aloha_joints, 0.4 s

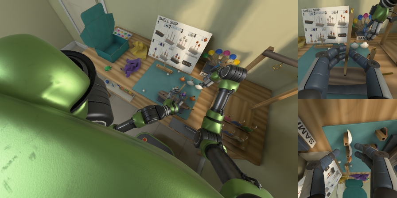R joints -12 26 99 7 -80 -161, 650 -44 885, 2 32 -95, -100 -1 -3, 35, tips 0 -27 145, 12 25 146, -12 25 147. L joints -36 -31 140 3 -33 88, 444 62 933, 98 6 -19, 3 -99 -14, 1, tips 0 9 145, 12 -9 147, -12 -9 147. Torso joints 507. Base. Camera 85 35 1492, 37 24 -90, 55 -84 0
[-0.629, -0.542, 2.450, 0.045, -0.579, 1.538, 0.01, 0.000, 0.009, 0.145, 0.012, -0.009, 0.147, -0.012, -0.009, 0.147, -0.208, 0.461, 1.719, 0.115, -1.398, -2.801, 0.27, 0.000, -0.027, 0.145, 0.012, 0.025, 0.146, -0.012, 0.025, 0.147, 0.507, 0.000, 0.000, 0.000]

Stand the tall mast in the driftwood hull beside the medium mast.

[-0.635, -0.549, 2.422, 0.022, -0.518, 1.567, 0.00, 0.000, -0.007, 0.136, 0.012, 0.006, 0.140, -0.012, 0.007, 0.139, -0.208, 0.461, 1.720, 0.115, -1.398, -2.801, 0.28, 0.000, -0.027, 0.145, 0.012, 0.026, 0.146, -0.012, 0.026, 0.147, 0.507, 0.000, 0.000, 0.000]
